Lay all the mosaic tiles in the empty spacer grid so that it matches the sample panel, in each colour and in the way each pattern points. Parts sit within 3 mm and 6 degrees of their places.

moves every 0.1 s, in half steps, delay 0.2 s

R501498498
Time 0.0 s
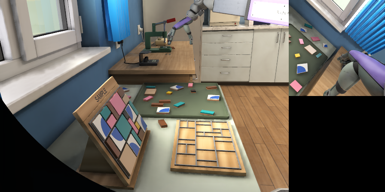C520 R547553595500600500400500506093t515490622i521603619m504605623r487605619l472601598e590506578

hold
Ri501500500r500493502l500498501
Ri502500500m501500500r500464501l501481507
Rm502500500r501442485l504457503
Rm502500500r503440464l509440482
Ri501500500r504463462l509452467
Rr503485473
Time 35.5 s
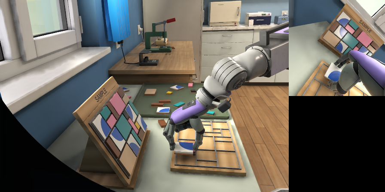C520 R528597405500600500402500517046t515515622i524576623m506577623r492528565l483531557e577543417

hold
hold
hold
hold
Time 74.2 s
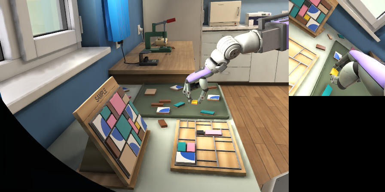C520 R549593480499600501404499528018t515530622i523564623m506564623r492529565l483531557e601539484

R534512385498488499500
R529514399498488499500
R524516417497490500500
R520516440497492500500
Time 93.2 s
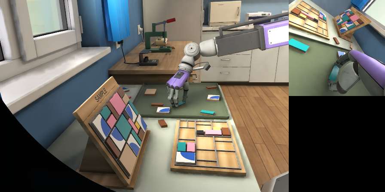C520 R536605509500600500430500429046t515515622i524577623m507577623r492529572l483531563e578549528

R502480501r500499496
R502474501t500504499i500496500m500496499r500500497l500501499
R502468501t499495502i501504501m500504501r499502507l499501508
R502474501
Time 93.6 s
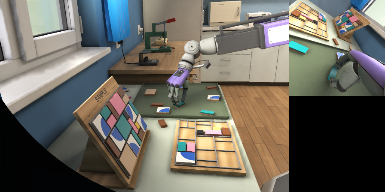C520 R536602509500600500430500429029t516526620i523570622m506571622r492528567l484530558e578547528

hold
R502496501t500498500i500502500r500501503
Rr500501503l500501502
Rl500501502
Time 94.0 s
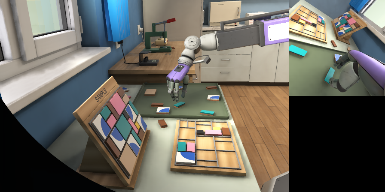C520 R536598509500600500430500429037t515522622i524574623m506574623r491530574l483531565e578543528

R502500501t500498500i500502500m500502500r500501502l500501505
R503502502t500495500i500505500m500505500l500501504
R504504501t500492500i500508500m500508500
R504506501t500491500i500509500m500509500
R502504501t500493500
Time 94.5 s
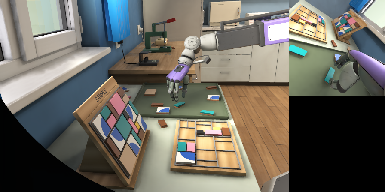C520 R536598509500600500430500429042t515519622i524576623m507576623r492531578l482532570e578544528

hold
hold
hold
hold
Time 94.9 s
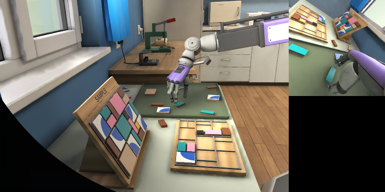C520 R537599509500600500430500429059t515510622i524585623m507585623r492531578l482532570e578545528

hold
R502516501500498500500
R502530501
R502530501
R502518501
R502508501
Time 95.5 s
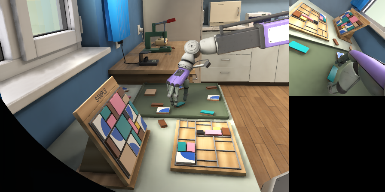C520 R537603509500600500431500428060t515510622i524585623m507585623r492531578l482532570e578547528

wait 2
Rt500504500i500498500m500496500
Rt500507500i500495500m500493500
Rt500510500i500492500m500495500
Ri500491500m500495500
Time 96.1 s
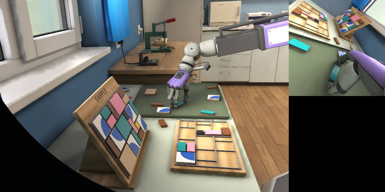C520 R537605509500600500431500428059t515510622i524585623m507585623r492531578l482532570e578550528

Rt500499500i500498500m500499500
Ri499502499m500497499
R500496500t501505499i499501500m500496499r500499496l500500498
Rt501511498i499497500m500494499l501499496
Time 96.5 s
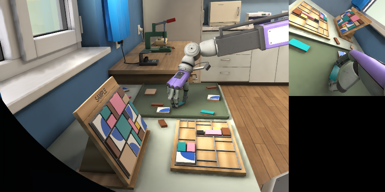C520 R537605509500600500431500428048t515515622i524579623m507579623r492531578l482532570e578550528

R502494501r500499496
R502492501t500511498i500494500m500492499r500499496l502499496
R502484501m499491498r500499496l502500496
R503478500t500511498r500499496l501500496
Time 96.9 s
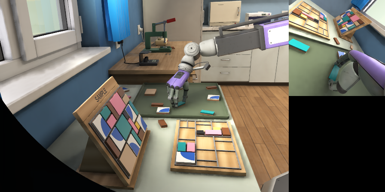C520 R537605509500600500431500428047t515516622i523579623m507578623r492531576l482532567e578549528

R503472500r500499496l501499496
R502470501r500499496l500499496
R502474501m500493499r500499496
Rr500499496l500500498
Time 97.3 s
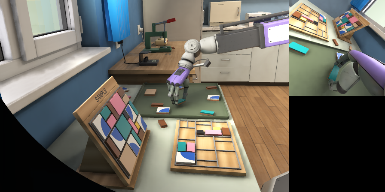C520 R537601509500600500431500428047t515516622i523578623m506577623r492529571l484531562e578546528

Rr500500496l500501498
hold
hold
R504490491499504502500m500492498r500500497
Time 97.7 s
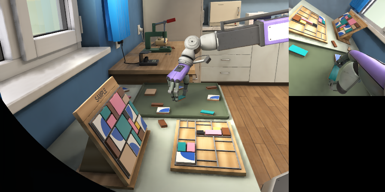C520 R537598509500600500431500428047t515516622i523578623m506578623r492528566l483531557e578543528

R508482479497508500500
R516478455498516499500
R523480433498522499500
R529482410500528500500
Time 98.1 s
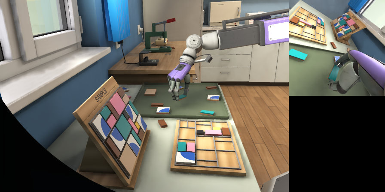C520 R538596506500600499428500431047t515516622i523578623m506578623r492528565l483531556e579542526

R533486396498534499500
R534490392497536500500
R533494389497538500500
R533496394497536500500
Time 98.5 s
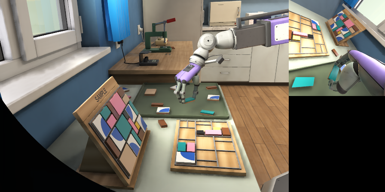C520 R544593487501600499414500448047t515516622i523578623m506577623r492528564l483531556e588539509

R532498398497534500500
R534500399496534499500
R533502401496534499500
R531506400497534500500
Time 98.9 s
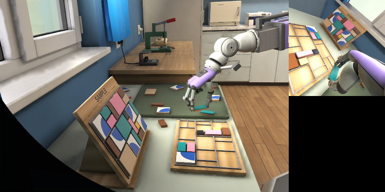C520 R550592464500600497404499472047t515516622i523578623m506577623r492528564l483531556e599539486

R530508401497532500500
R530510409497530500500
R527512419497528500500
R523516433497524500500
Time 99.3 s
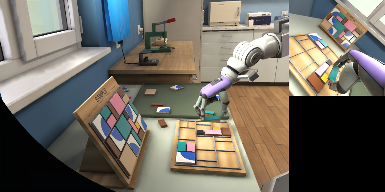C520 R556594446499600496400499492047t515516622i523578623m506577623r492528564l483531556e607540464

R517518448497518500500
R510516468498512499500
R506512485498506499500
R502506497
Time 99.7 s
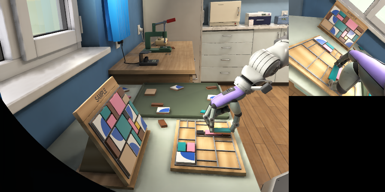C520 R561598430498600495401499511047t515516622i523578623m506577623r492528564l483531556e611543449

hold
hold
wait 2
R500504500510502502500
R500508500521502505500
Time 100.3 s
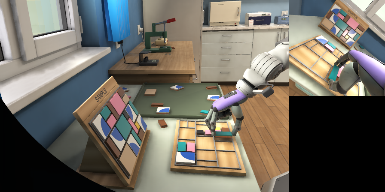C520 R562599429498600494401499512047t515516622i523578623m506577623r492528564l483531556e611545446

R501510498517502504500
R502508501
R503504500502500501500
R504500498500498500500
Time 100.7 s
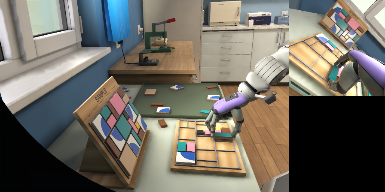C520 R561601429496600504401495513047t515516622i523578623m506577623r492528564l483531556e612547442

R502500501490500498500
R500500507479500495500
R500500507483500496500
Rt500509499i500497500m500495499
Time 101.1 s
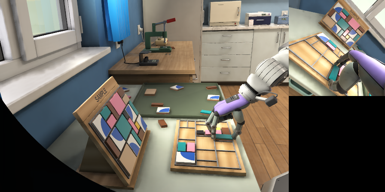C520 R562602429496600504401495513046t515516622i523578623m506577623r492528564l483531556e612547442

Rt500503500i500499500m500498500r500500499
Rt500499500i500501500m500501500r500500501
Rr499500500
Ri500501500m500501500r500500499
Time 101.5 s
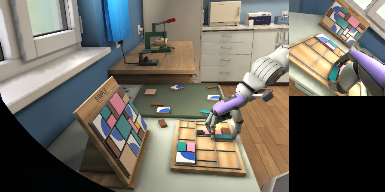C520 R562602429498600495401499513047t515516622i524578623m506578623r492528564l483531556e611547446

Rt500499500i500501500m500501500r500500499
Rt500497500i500503500m500503500
Rt500496500i500504500m500504500
Rt500498500r500500502l500500502
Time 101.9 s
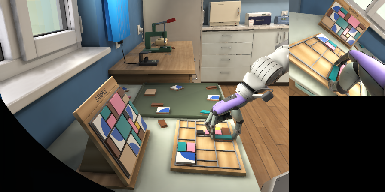C520 R562602429498600495401499513050t515514622i524580623m507579623r492528565l483531557e611547446

Rr500500505
Rt500501500r499502509l500500508
Rl500500510
Rr499502507l499501509
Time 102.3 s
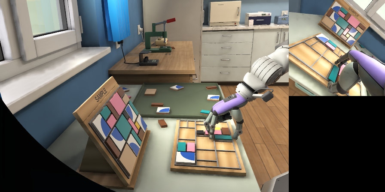C520 R562602429498600495401499513057t515511622i524583623m507583623r492528567l483531558e611547446

R500496503r500501503l499501506
R500486503r500501502
R498474503i500499500l500501502
R485462514500496500500r500500501l500501502
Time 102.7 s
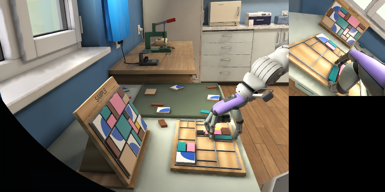C520 R562602429498600495401499513056t515512622i524584623m507583623r491531576l482531567e611547446

R468458529500492500500t500502500i500501500m500498500
R443466550500488500500t500505500i500498500m500494500
R425478565503484500500t500508500i500495500m500491500
R411488575503480500500t500510500i500491500m500494500
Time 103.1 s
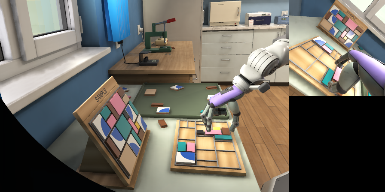C520 R558596432499600495401499511056t515512622i524583623m507583623r491531578l482532570e608542449

R409496578503480500500i500492500m500494500
R407504581503480502500i500493500
R408508580503480502500t500496499i500495499m500497499r500500499
R414514574503480502500t500497500i500498500m500499500
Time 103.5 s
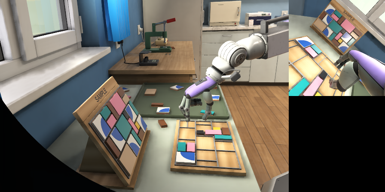C520 R541593446500600496400500497038t515522622i524575623m507574623r491531579l482532570e591539462

R424518567504484501500t500501500
R442520552502488501500t500505500i500498500m500498500l501500500
R459520537502490501500t500501500i500500499m499500500
R478516524t500501500m500500499
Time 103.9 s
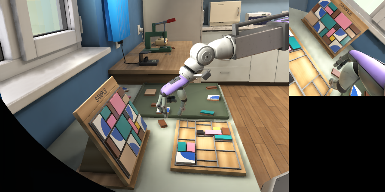C520 R522596461500600499401500484036t515521622i524571623m507572623r491531578l482532570e573542476

R492512511i500502500m500501500l500500501
R499506504
hold
hold
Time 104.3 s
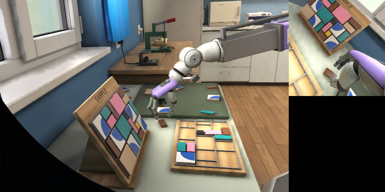C520 R516600466500600500402500479033t515523622i524571622m506571623r491531578l482532570e567546481

hold
hold
R502514501
R502530501500498500500
R502530501
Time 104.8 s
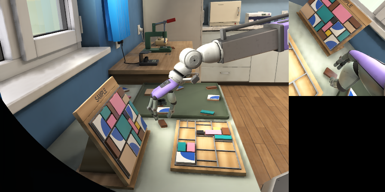C520 R516600466500600500402500479033t515523622i524572623m506572623r491531578l482532570e567546481

R500518503
R500508503
hold
hold
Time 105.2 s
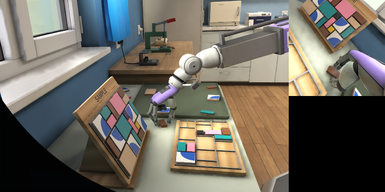C520 R516606466500600500402500478033t515523622i524572623m506572623r491531578l482532570e567551481

Rt500503500i500497500m500496500
Rt500507500i500494500m500493500
R502498501t500510500i500491500m500490500
Rt500507500i500495500m500495500
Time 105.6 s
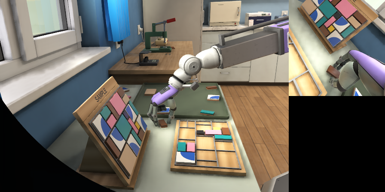C520 R516606466500600500402500478031t515524622i524570623m506570623r491531578l482532570e566551481

R502496501t500501500i500495500m500495500
Rt500503499i500498500m500498499
R502494501t501508497i499496499m500496498r500499497l501500498
R502490501t501514495i499495499m500495497r500499496l502499496
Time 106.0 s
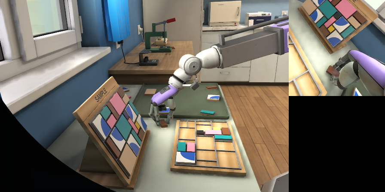C520 R516606466500600500402500478021t515528623i524564623m506563624r491531578l482532570e567551481

R502484501t501513496m500494498r500499496
R502478501i499494499m499493498r500499496l502499496
R502472501i499493499r500499496l501499496
R503468502r500499496l501499496
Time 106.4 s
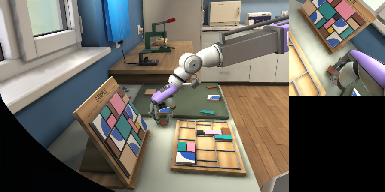C520 R516604466500600500402500478019t515530622i524564623m507564623r492530575l483531566e567550481

R500472503r500499496l501500496
R500484503r500499496l501500497
Rr500499496l501500497
Rr500499496l500500498
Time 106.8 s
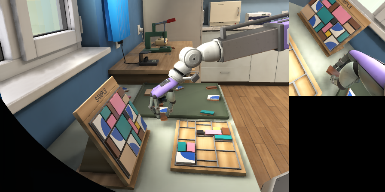C520 R516599466500600500402500478018t515530622i523563623m506563623r492529570l484530561e567545481

hold
R508496499499504502500r500500496l500501499
R519494494499510502500
R539492486499520502500
R559494475499530502500
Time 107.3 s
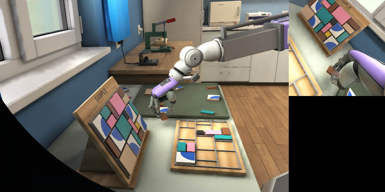C520 R516599466500600500402500479018t515530622i523563623m506563623r492528567l483530558e567545481

R568498469497536500500
R565500473497534500500r500501498l501500500
R548502480500526500500
R531502487500516500500
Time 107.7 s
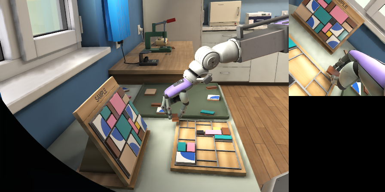C520 R527598461499600499400499499018t515530622i523563623m506563623r492528565l483531557e579544473

R515502493500508500500
R507500500
hold
hold
